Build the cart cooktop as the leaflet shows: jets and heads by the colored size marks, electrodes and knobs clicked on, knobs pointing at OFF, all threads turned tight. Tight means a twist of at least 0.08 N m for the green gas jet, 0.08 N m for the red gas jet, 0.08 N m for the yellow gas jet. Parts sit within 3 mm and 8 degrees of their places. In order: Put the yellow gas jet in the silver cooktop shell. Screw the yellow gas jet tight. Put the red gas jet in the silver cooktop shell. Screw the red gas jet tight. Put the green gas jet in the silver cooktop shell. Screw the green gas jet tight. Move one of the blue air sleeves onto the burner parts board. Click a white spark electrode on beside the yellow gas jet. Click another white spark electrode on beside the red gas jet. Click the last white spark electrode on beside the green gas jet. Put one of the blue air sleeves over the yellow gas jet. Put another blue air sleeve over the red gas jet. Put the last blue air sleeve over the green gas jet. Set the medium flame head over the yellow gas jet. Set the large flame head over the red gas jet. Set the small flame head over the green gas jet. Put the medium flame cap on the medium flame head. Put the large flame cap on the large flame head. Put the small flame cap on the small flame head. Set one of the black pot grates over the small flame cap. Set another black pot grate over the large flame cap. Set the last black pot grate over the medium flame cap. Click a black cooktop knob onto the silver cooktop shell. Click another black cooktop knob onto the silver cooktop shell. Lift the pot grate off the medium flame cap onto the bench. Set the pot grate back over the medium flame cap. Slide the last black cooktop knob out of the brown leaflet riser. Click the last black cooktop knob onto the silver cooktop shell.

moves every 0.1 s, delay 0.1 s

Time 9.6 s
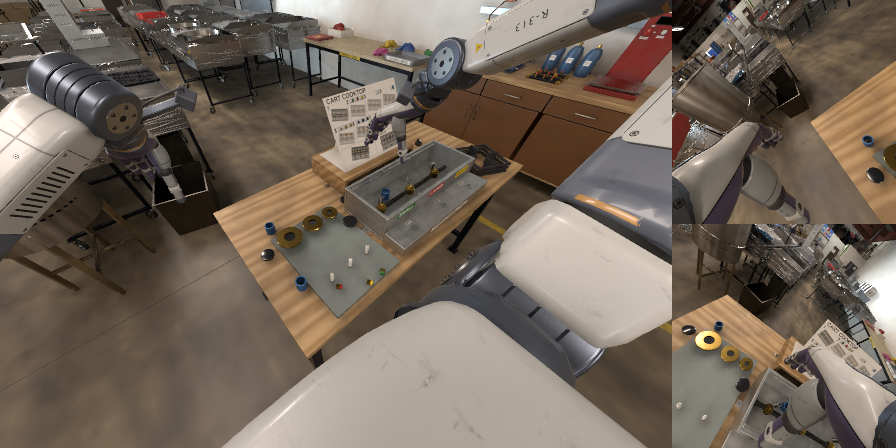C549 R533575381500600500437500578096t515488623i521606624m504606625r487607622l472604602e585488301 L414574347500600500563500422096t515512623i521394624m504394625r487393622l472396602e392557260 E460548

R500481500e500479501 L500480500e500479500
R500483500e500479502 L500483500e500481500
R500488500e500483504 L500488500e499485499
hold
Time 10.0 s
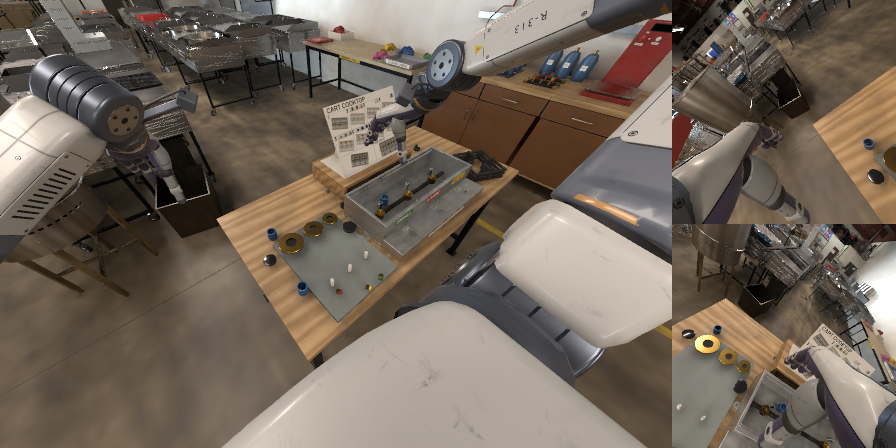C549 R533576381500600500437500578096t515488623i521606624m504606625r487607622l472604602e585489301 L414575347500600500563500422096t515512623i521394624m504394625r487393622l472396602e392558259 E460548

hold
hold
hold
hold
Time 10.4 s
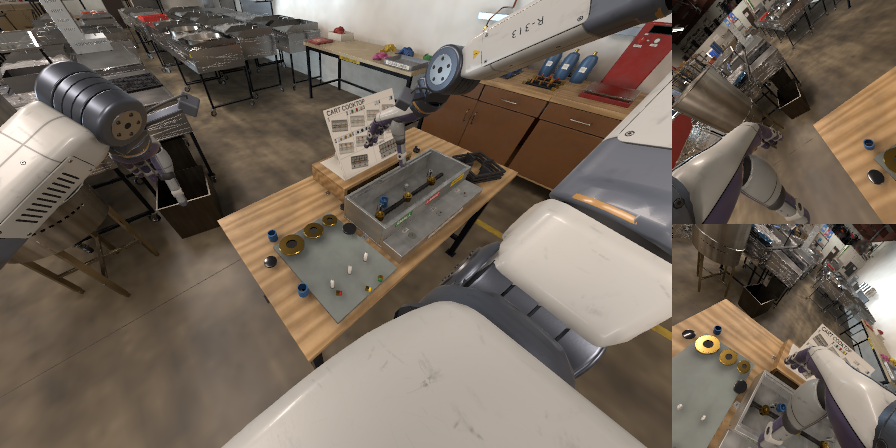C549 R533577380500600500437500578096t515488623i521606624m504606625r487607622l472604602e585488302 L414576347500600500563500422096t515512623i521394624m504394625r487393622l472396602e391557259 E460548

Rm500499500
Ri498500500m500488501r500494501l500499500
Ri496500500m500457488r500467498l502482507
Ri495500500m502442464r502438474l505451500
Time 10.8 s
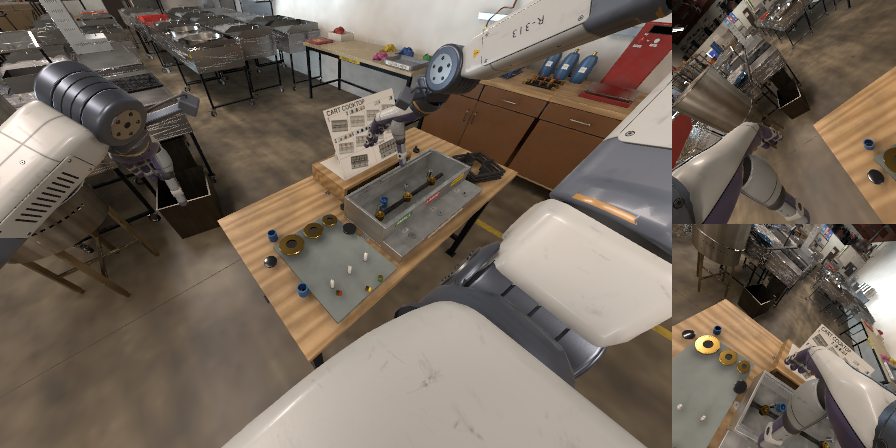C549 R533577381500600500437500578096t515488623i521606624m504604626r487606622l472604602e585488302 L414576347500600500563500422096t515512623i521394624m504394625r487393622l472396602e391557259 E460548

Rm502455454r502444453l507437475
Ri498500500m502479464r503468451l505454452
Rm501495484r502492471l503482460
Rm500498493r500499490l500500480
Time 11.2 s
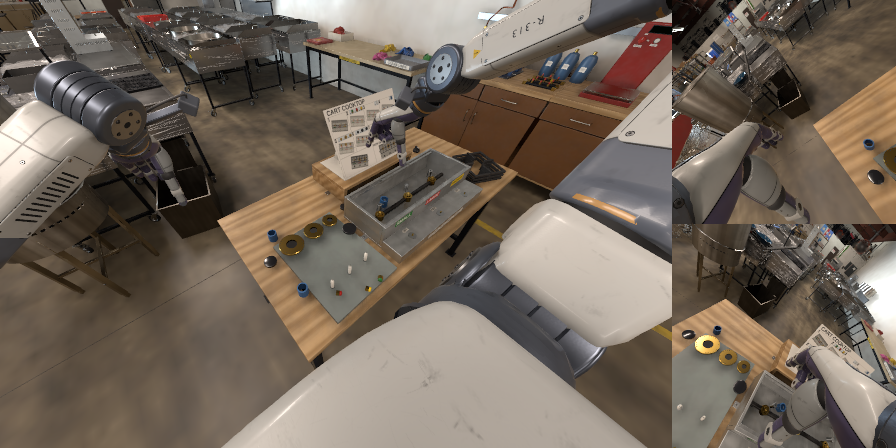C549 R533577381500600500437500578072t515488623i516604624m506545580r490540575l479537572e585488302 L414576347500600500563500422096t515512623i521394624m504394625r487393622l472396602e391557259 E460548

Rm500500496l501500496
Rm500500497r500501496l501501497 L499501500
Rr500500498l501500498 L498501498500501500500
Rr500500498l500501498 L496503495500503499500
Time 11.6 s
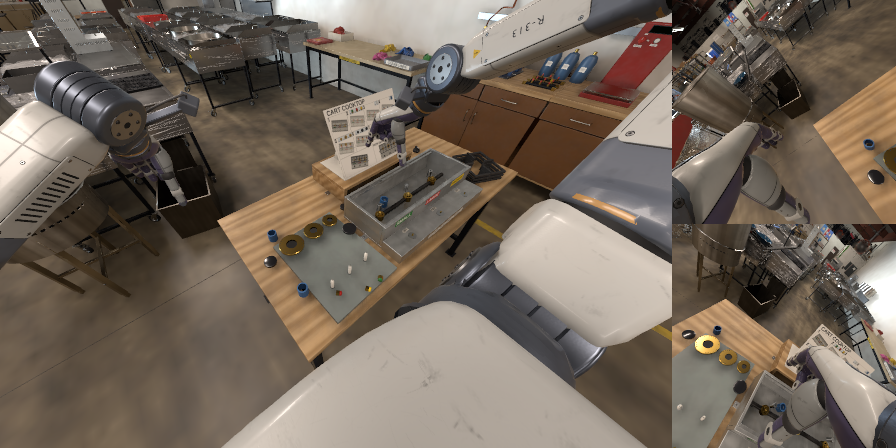C549 R533577381500600500437500578072t515488623i516605624m506544575r490540569l479538562e585488302 L414576347500600500563500422096t515512623i521394624m504394625r487393622l472396602e391557259 E460548

Rr500500499 L492506490501506498500
L486511484501510497500
L479515478501514496500
L475518473501517495500
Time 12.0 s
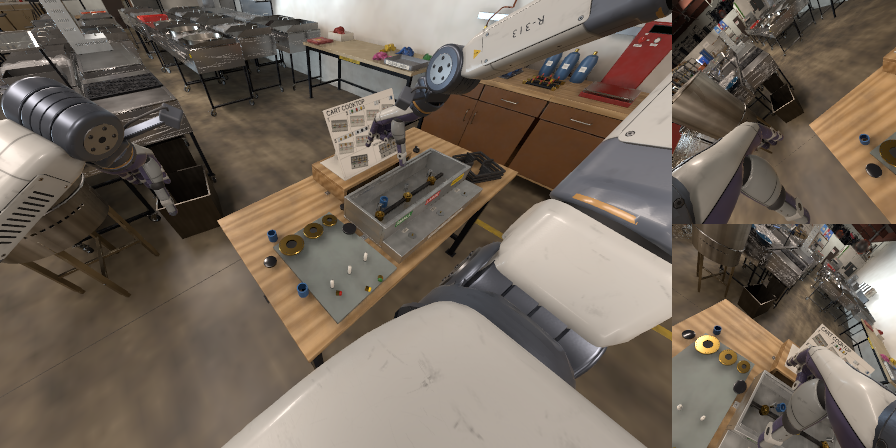C549 R533577380500600500437500578072t515488623i516605624m506544575r490540567l479539560e585488302 L410580342503600500554499416096t515512623i521394624m504394625r487393622l472396602e387561253 E460548

L473518472501518494500
L473519472501518494500
L474519472501518494500
L475519472502518494500
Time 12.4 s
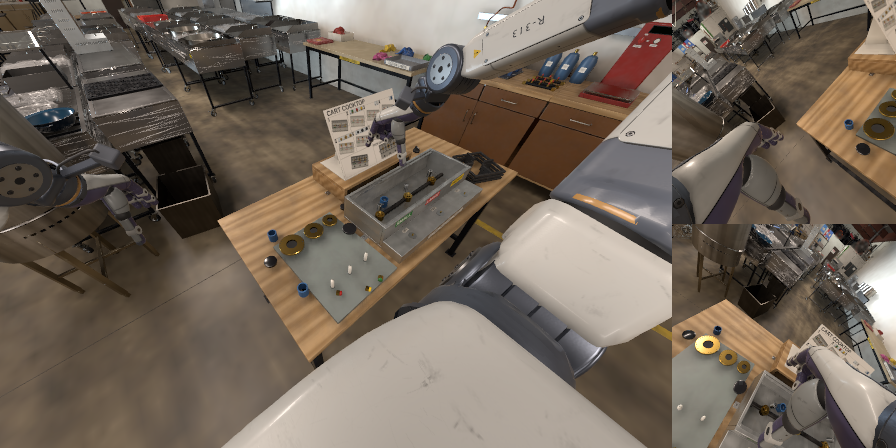C549 R533577381500600500437500578072t515488623i516605624m506544575r490540567l479539560e586488302 L399587331511599500530497405096t515512623i521394624m504394625r487393622l472396602e377569237 E460548

L475519471502518494500
L476519470501518495500
L477519470501518495500
L478519470501519494500
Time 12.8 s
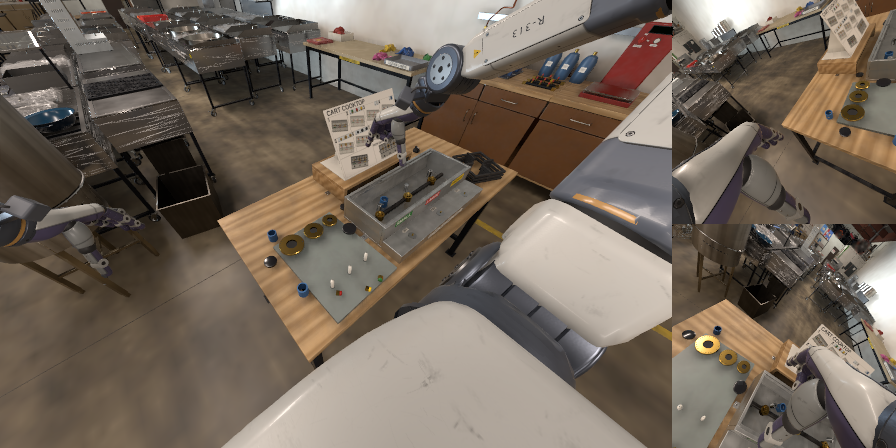C549 R533577381500600500437500578072t515488623i516605624m506544575r490540567l479539560e586488302 L389595319518598498504498400096t515512623i521394624m504394625r487393622l472396602e373576220 E460548

L479518469501519494500e497505473
L480518467501516495500
L480520463500511495500
L480522460498507494500
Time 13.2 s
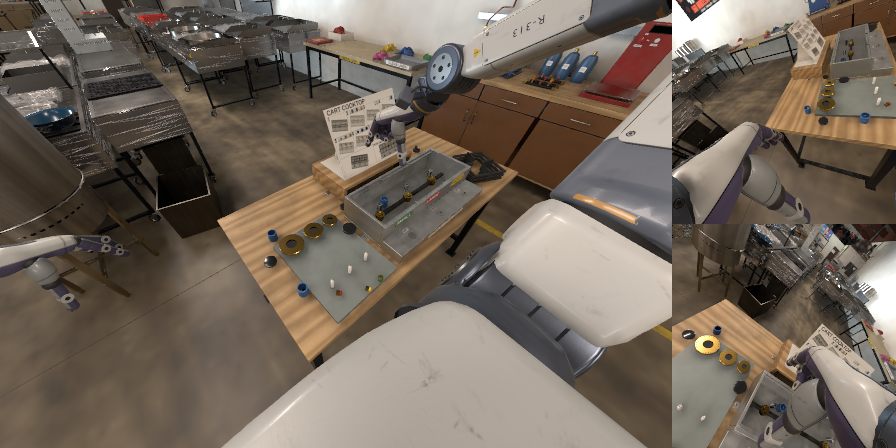C549 R533577380500600500437500578072t515488623i516605624m506544575r490540567l479539560e586488302 L382601307525597495482500402096t515512623i521394624m504394625r487393622l472396602e372579208 E460548

L480522456498505494500
L482522454498505494500
L484522453498504495500
L486522453498504495500
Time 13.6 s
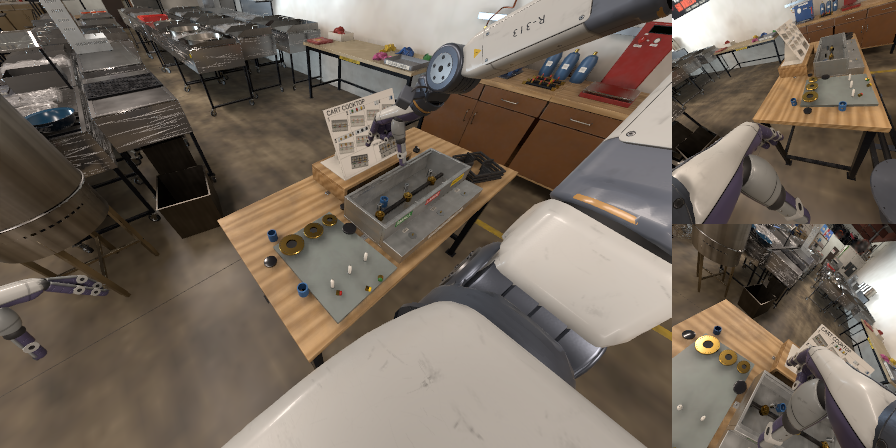C549 R533577381500600500437500578072t515488623i516605624m506544575r490540567l479539560e586488302 L373611287533594490472500404096t515512623i521394624m504394625r487393622l472396602e372581195 E460548

L487521452498504494500
L487521452498505494500
L486522451498505494500
L487521453498504494500
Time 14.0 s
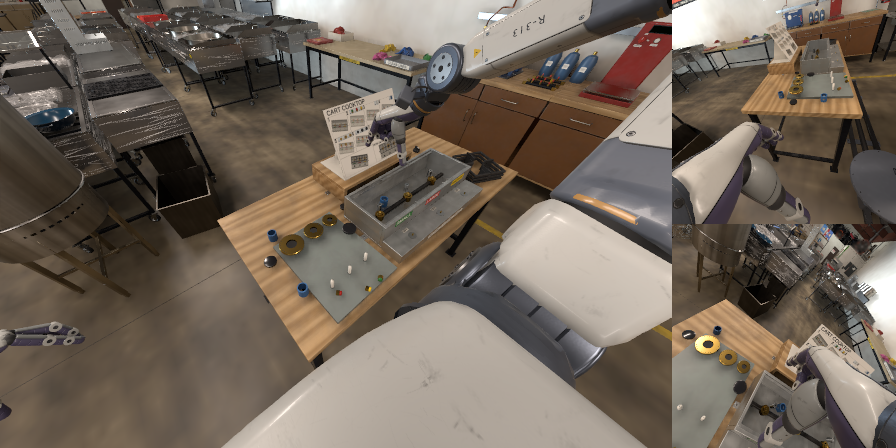C549 R533577381500600500437500578072t515488623i516605624m506544575r490540567l479539560e586488302 L367620267539591486466500406096t515512623i521394624m504394625r487393622l472396602e374581181 E460548

L488519456498504495500
L490517462498504496500e503494485
L492513470498503496500
L495508480
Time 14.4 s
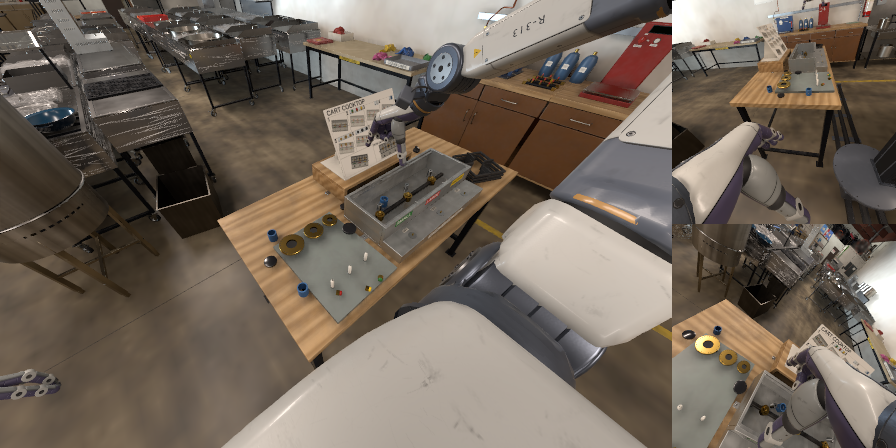C549 R533577381500600500437500578072t515488623i516605624m506544575r490540567l479539560e586488302 L363627251544588482462500408096t515512623i521394624m504394625r487393622l472396602e376579173 E460548

L498504491
hold
hold
hold
R499502499t500510501i499490501
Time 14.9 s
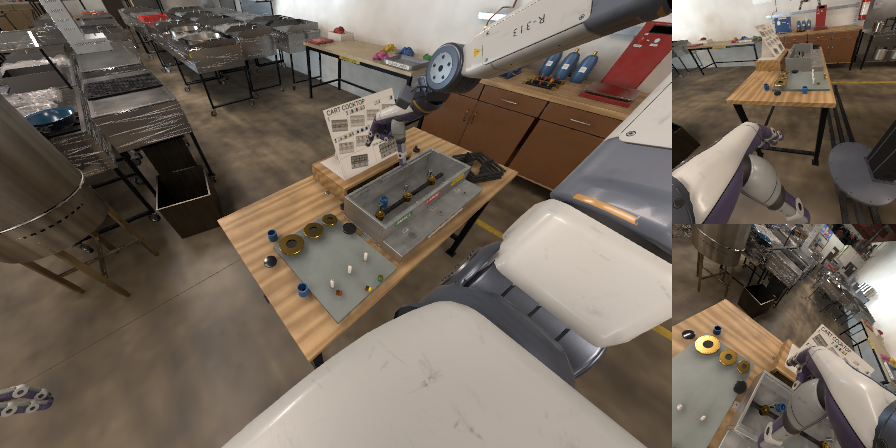C549 R533577381500600500437500578072t515488623i516605624m506544575r490540567l479539560e585488302 L362629246546587481461500408096t515512623i521394624m504394625r487393622l472396602e376579171 E460548

R498504498501499501500t500512501i499489501
R495508496503498502500t500513501i500487501
R492513493505498503500t500512500i500487500
R487522489507496505500t500513500i500487500
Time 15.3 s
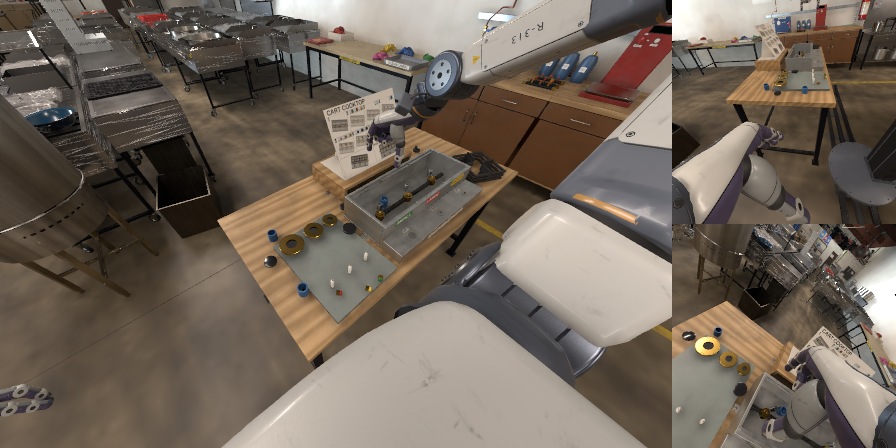C549 R532578380499600502436498577055t515499624i515594625m506544575r490540567l479539560e586488302 L362629246546587481461500408096t515512623i521394624m504394625r487393622l472396602e376579171 E460548

R482530485509495507500t500513500i500488500
R478537481511494508500t500512500i500488500e507516519
R476541479513493509500t500511500i500488500e514527526
R477544478514493509500t500509500i500495500e519541532
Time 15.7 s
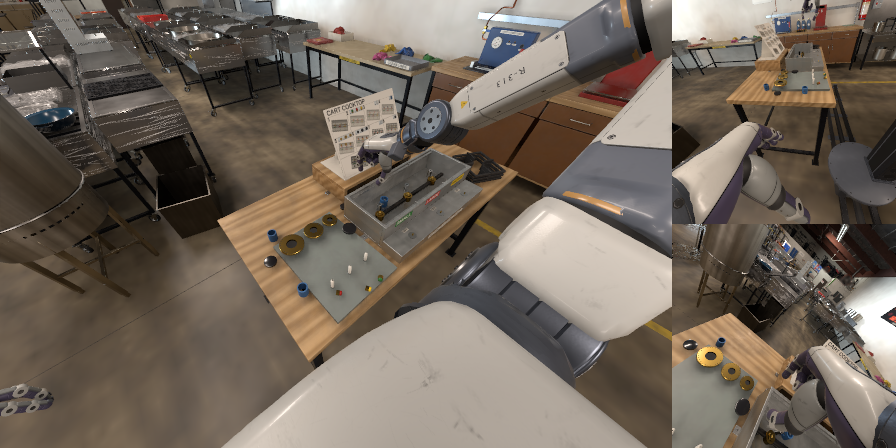C549 R523592374488598516432480570030t515516624i515576625m506544575r490540567l479539560e588492307 L362629246546587481461500408096t515512623i521394624m504394625r487393622l472396602e376579171 E460548

R475543478514492510500t500507500i500495500e520552535
R475544478514492510500t500507498i501489498m500500499r500500498l500500499e520562536
R474543479513492510500t500502500i500497500m500500499r500500499l501500500e520573533
R472542480513492510500t501513497i501487497m500500499r500500498l500500499e520586525
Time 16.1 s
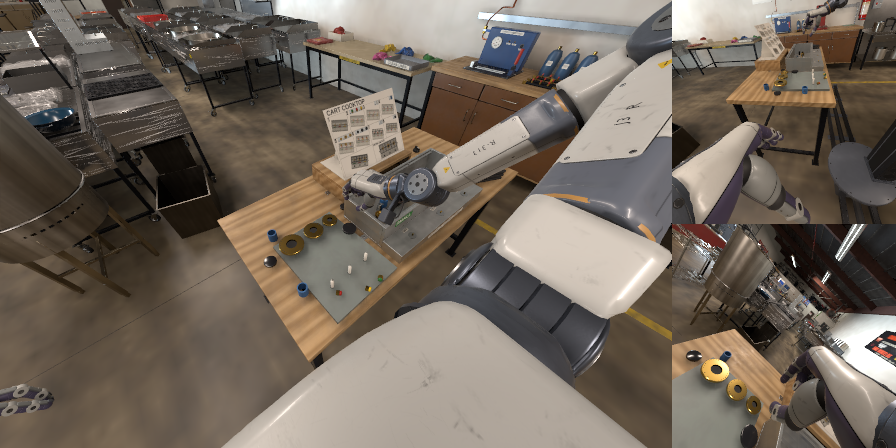C549 R512610365473590533429458556015t515525624i516566625m506544574r490540566l479539559e595512320 L362629246546587481461500408096t515512623i521394624m504394625r487393622l472396602e376579171 E460548

R469539482514493510500t500497501i499503501m500500501r500500501l500500501e519594515
R466533485511493508500t500497501i500504501e516594503
R463528490506492504500r500500501
R462520496499493498500i500503500
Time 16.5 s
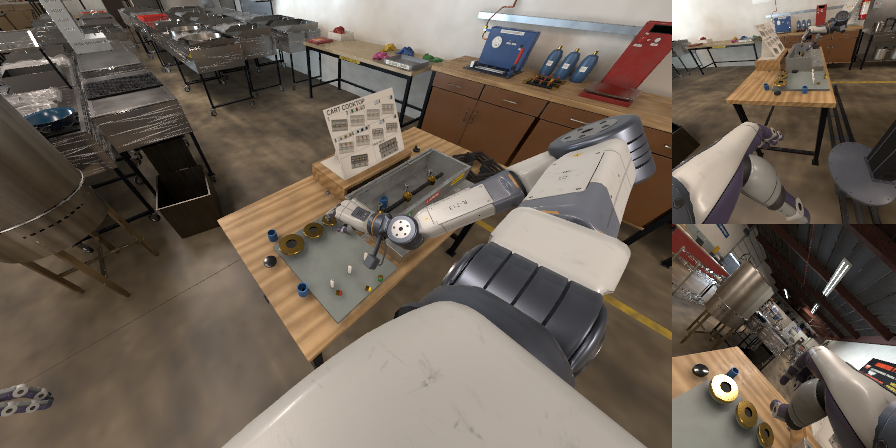C549 R498624359459580544429442540016t515525624i515568625m506544574r490540566l479539560e603548327 L362629246546587481461500408096t515512623i521394624m504394625r487393622l472396602e376579171 E460548

R462513499493494494500
R462507501490493492500e481535509
R461504503490493492500e473523518
R460501505491494492500
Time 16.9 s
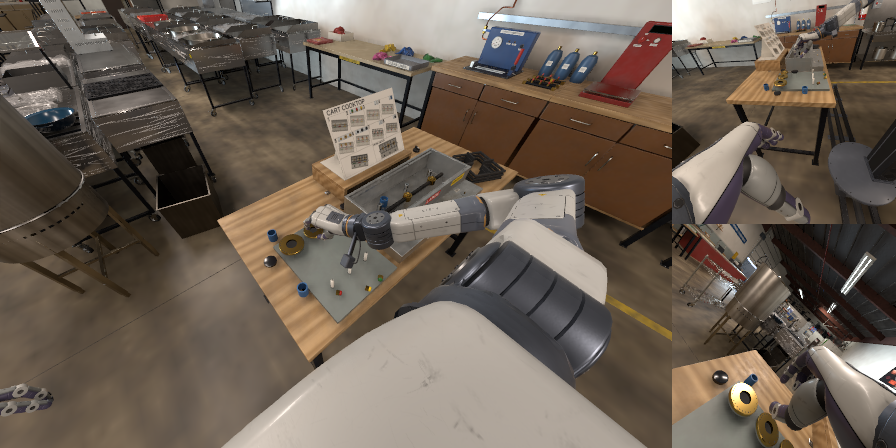C549 R485630358461586534423450539018t515524625i516569625m506544575r490540566l478539560e600573326 L362629246546587481461500408096t515512623i521394624m504394625r487393622l472396602e376579171 E460548

R459502505490494491500
R456502506489493490500
R458501506490493491500
R465500505492495493500
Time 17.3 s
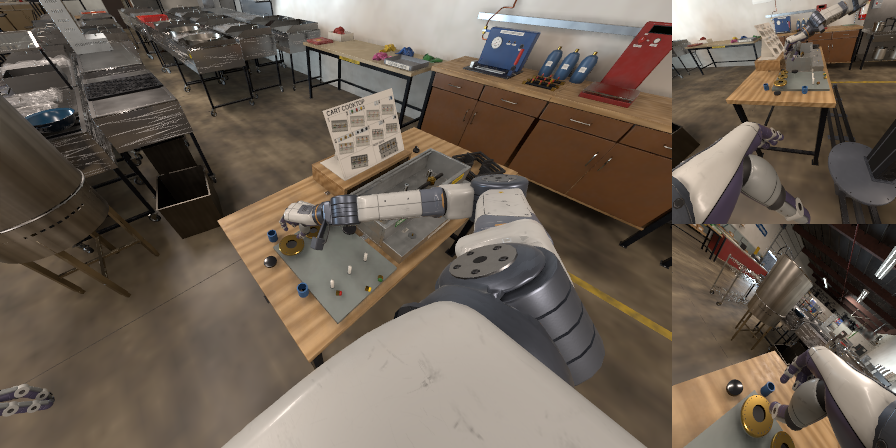C549 R468632360470594518414465537018t515524625i516569625m506544575r490540566l478539560e585580337 L362629246546587480461500408096t515512623i521394624m504394625r487393622l472396602e376579171 E460548

R479500503495497495500
R492499501
hold
hold
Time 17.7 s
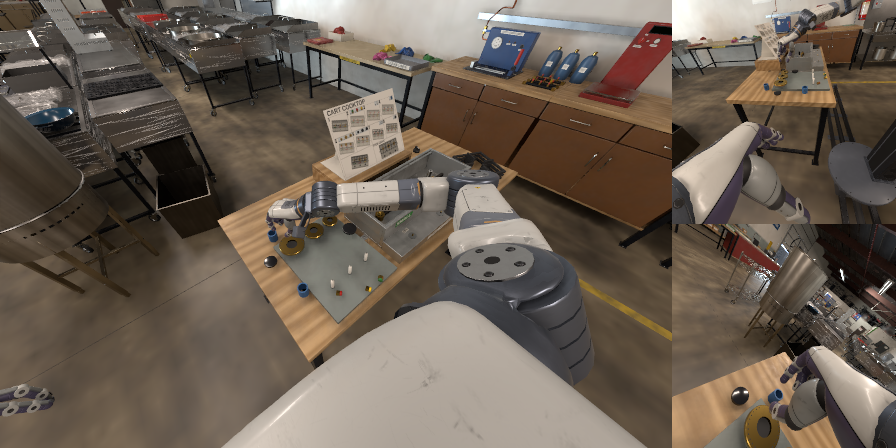C549 R459632362477597509410475535018t515524625i516569625m506544575r490540566l478539560e574581343 L362629246546587480461500408096t515512623i521394624m504394625r487393622l472396602e377579171 E460548

hold
R500500500500500501500
R499499500
R500499500501500501500
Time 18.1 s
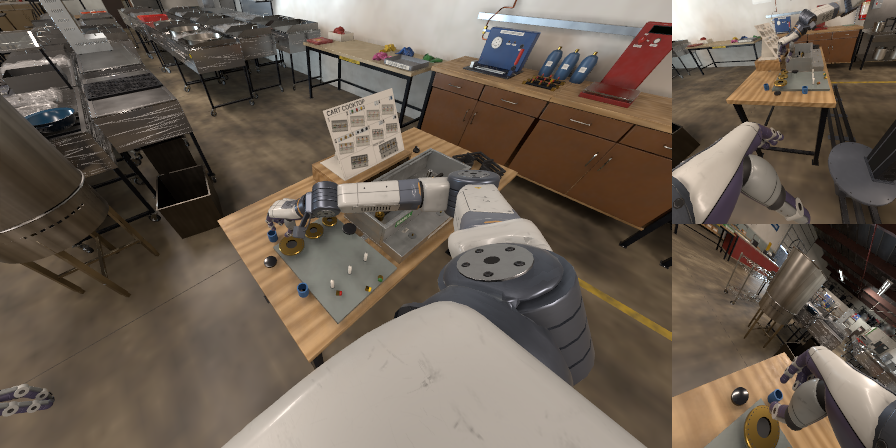C549 R459632361476597509410474535018t515524625i516569625m506544575r490540566l478539560e574581343 L362629246546587481461500408096t515512623i521394624m504394625r487393622l472396602e376579171 E460548

hold
hold
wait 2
B500497503
B500491508
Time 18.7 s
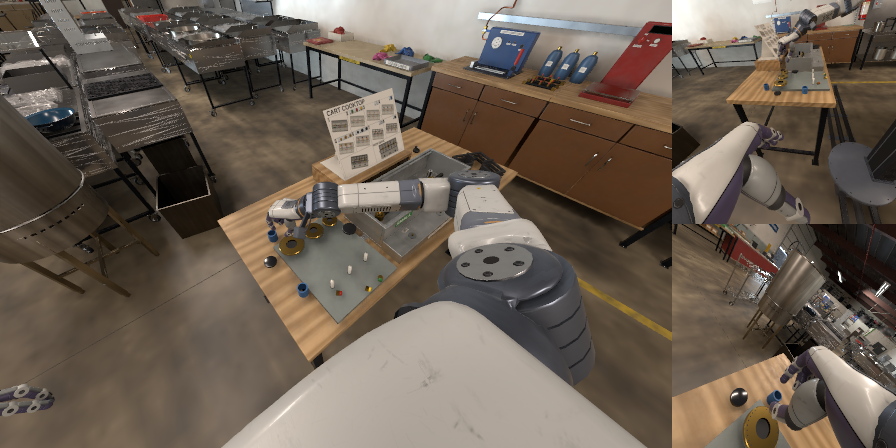C549 R458632362475596510410473535018t515524625i516569625m506544575r490540566l478539560e574581342 L362629246546587481461500408096t515512623i521394624m504394625r487393622l472396602e376579171 E460548

B500484514
B500476520
B499470526
B498463531
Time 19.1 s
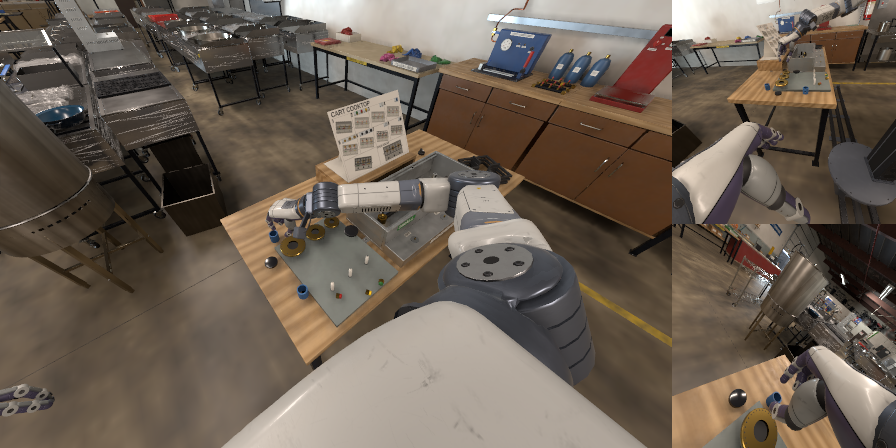C548 R459632362475596510410473535018t515524625i516569625m506544575r490540566l478539560e575581344 L362630246546587481461500408096t515512623i521394624m504394625r487393622l472396602e378579171 E460548

B498457536
B497451541
B494447545
B491442549
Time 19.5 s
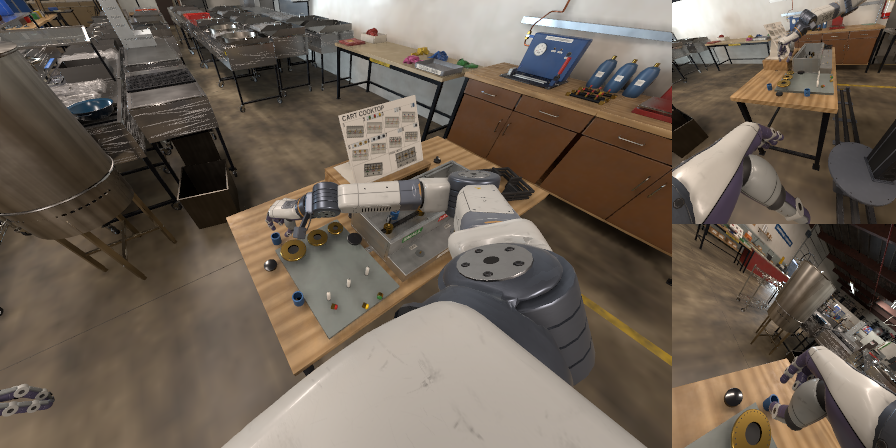C548 R459632362475596510410473535018t515524625i516569625m506544575r490540566l478539560e575581343 L362629246546587481461500408096t515512623i521394624m504394625r487393622l472396602e377579171 E460548

B489437552
L501499500 B486433555
B483432556
B480431558
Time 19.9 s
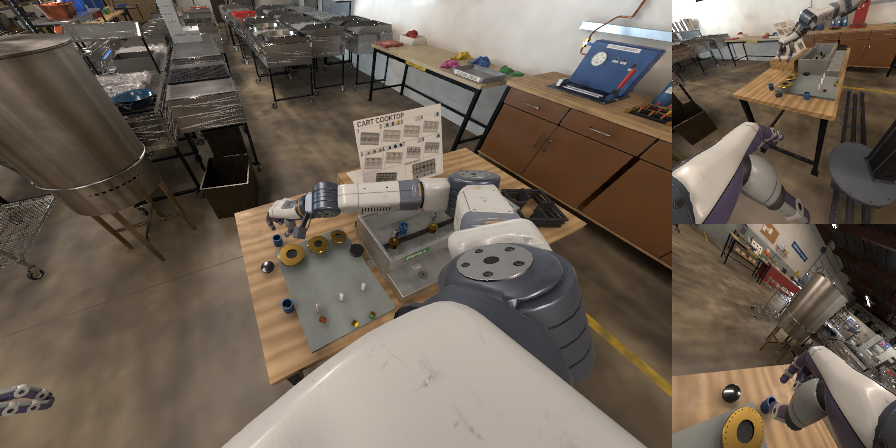C549 R459632362475596510410473535018t515524625i516569625m506544575r490540566l478539560e574581343 L362629246546587481461500408096t515512623i521394624m504394625r487393622l472396602e377579171 E460548

B476430559
B472430560
B469432560
B467434559
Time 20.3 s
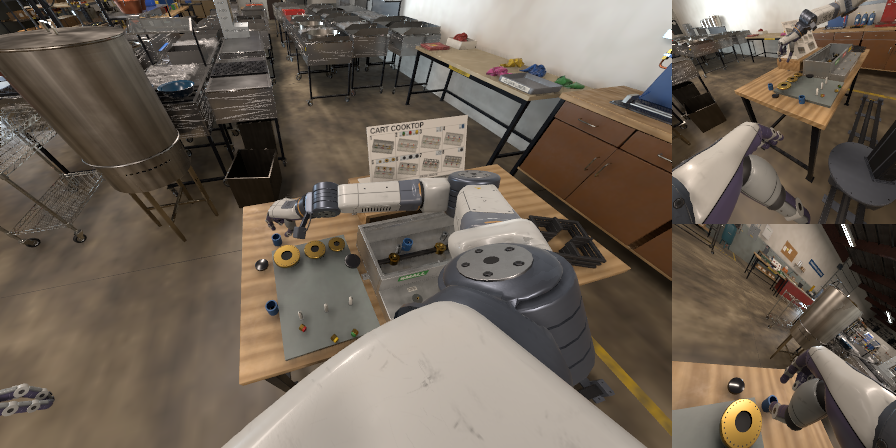C549 R459632362475596510410474535018t515524625i516569625m506544575r490540566l478539560e575581342 L362629246546587481461500408096t515512623i521394624m504394625r487393622l472396602e377579171 E460548

B466438557
B465442555
B464447552
B464451549
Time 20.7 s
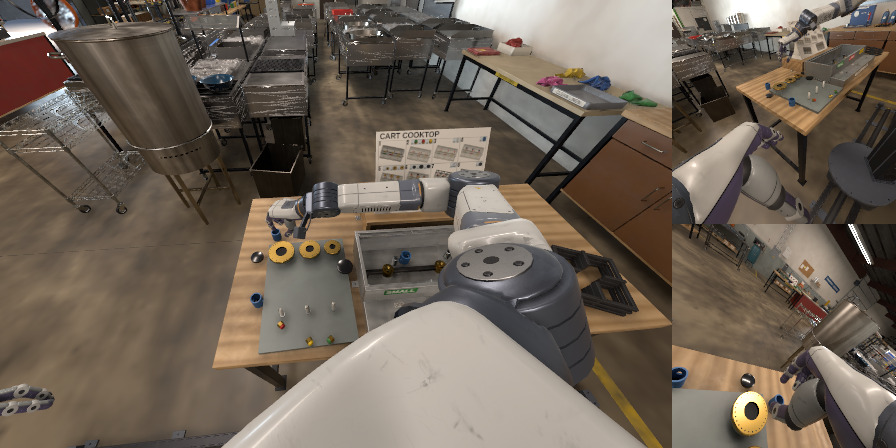C549 R458632362475596510410473535018t515524625i516569625m506544575r490540566l478539560e575581344 L361629246546587481461500408096t515512623i521394624m504394625r487393622l472396602e380579169 E460548

B466457545
B469463541
B471468537
B474473532
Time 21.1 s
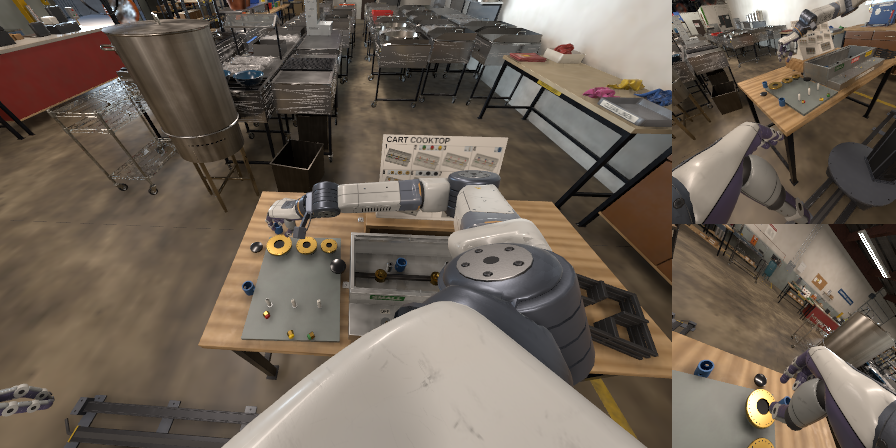C548 R458632362475596510410473535018t515524625i516569625m506544575r490540566l478539560e573581343 L361629246545587481461500408096t515512623i521394624m504394625r487393622l472396602e375579171 E460548

B479478526
B483483520
B487489515
B492494509
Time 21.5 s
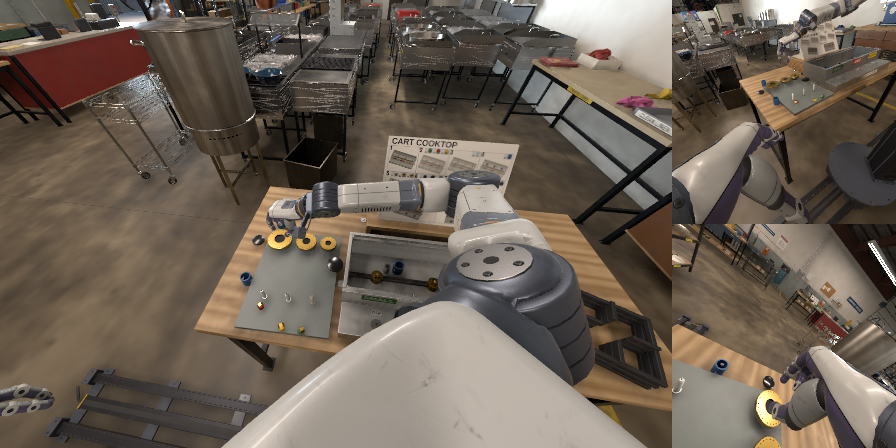C548 R458632362475596510410473535018t515524625i516569625m506544575r490540566l478539560e574581343 L361629246546587481461500408096t515512623i521394624m504394625r487393622l472396602e377579170 E460548

hold
hold
hold
hold
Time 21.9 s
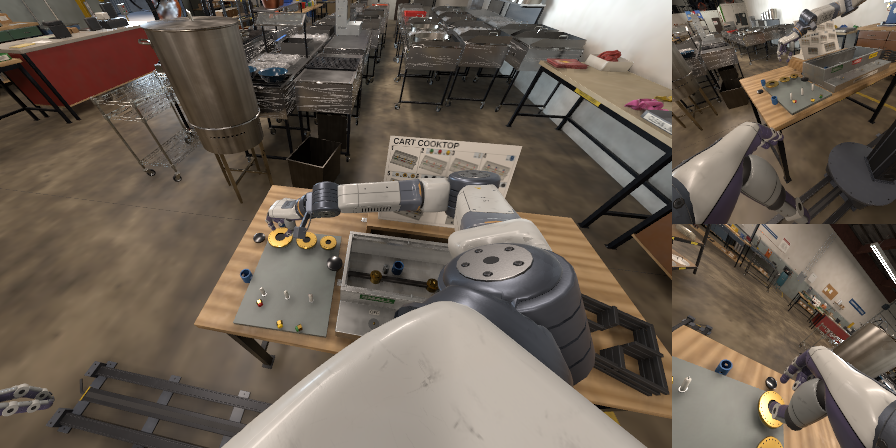C549 R458632362475596510410473535018t515524625i516569625m506544575r490540566l478539560e574581343 L362629246546587481461500408096t515512623i521394624m504394625r487393622l472396602e376579171 E460548

hold
hold
hold
hold
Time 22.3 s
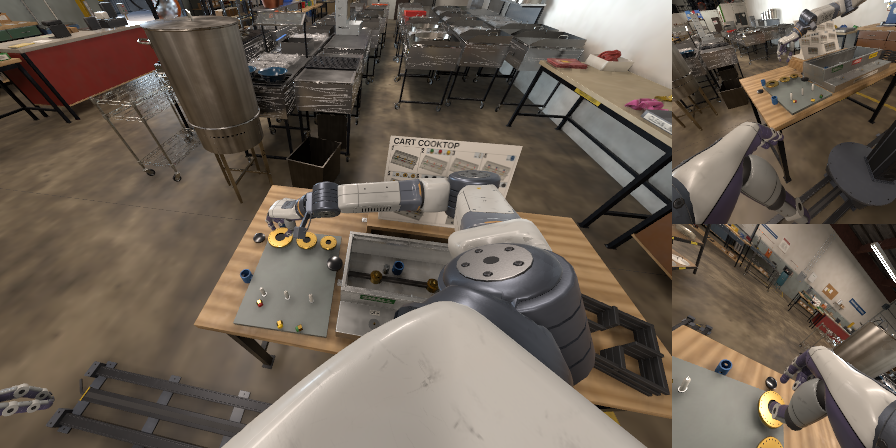C549 R458632362475596510410473535018t515524625i516569625m506544575r490540566l478539560e574581343 L361629246546587481461500408096t515512623i521394624m504394625r487393622l472396602e376579171 E460548

hold
E512501
E538503
E573507
